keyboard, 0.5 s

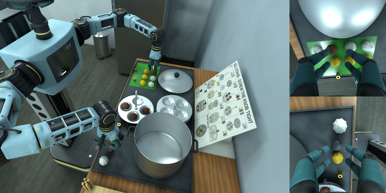R -117 691 346, 0 100 0, -96 0 27, 38, tips 19 -27 131, 19 27 131, -19 27 131, -19 -27 131. L 97 676 883, -1 100 -1, -30 -1 -95, 37, tips 19 27 131, 19 -27 131, -19 -27 131, -19 27 131. Base. Camera 1556, 4 74 67, 100 -5 0

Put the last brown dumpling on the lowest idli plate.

L> d2 f9 w11 q1
